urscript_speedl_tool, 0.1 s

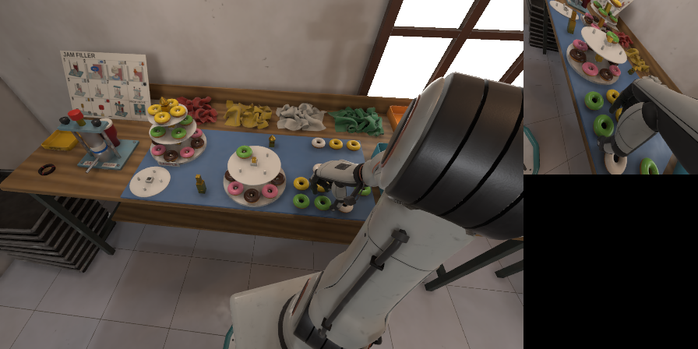R 217 676 464, 0 100 -1, -58 0 81, 40, tips 21 24 176, 21 108 178, 9 62 105, -14 57 94, -30 55 85. Base. Camera 726, 0 76 65, 100 0 0

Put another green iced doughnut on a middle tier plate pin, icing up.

speedl(in_tool([-0.002, 0.004, 0.037, 0.00, 0.00, 0.00]), a=5)
rq_move(191)
set_thumb([0.000, -0.046, 0.000])
set_index([0.000, 0.019, 0.000])
set_middle([0.000, 0.000, 0.000])
set_ring([0.000, 0.000, 0.000])
set_little([0.000, 0.000, 0.000])
set_base([0.000, 0.000, 0.00])
